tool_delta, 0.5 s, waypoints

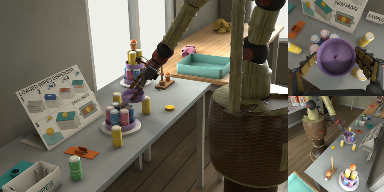R -93 744 1763, -61 79 0, 0 1 100, 115. Camera 901, -2 39 92, 100 5 0

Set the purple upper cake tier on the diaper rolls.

R542458538499501499498
